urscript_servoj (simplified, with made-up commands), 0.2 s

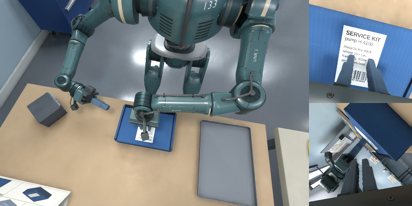R joints -15 51 4 99 132 -68 28, 377 -272 135, 29 94 -19, -53 0 -85, 8. L joints 79 -1 -97 82 74 -82 85, 425 -89 96, 10 0 -99, 0 -100 0, 24. Torso joints 416. Base. Camera 599 -21 757, -41 -7 -91, -18 98 1
right: servoj([-0.2652, 0.8950, 0.0773, 1.7203, 2.3008, -1.1862, 0.4890])
right: rq_move(236)
left: servoj([1.3747, -0.0183, -1.6905, 1.4277, 1.2853, -1.4230, 1.4879])
left: rq_move(199)
set_torso([0.416])
set_base([0.000, 0.000, 0.0000])

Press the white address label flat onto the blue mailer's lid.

right: servoj([-0.2558, 0.8981, 0.0764, 1.7068, 2.3055, -1.2017, 0.4875])
right: rq_move(234)
left: servoj([1.3577, -0.0138, -1.7034, 1.4677, 1.2646, -1.4214, 1.5281])
set_base([0.000, 0.000, 0.0001])
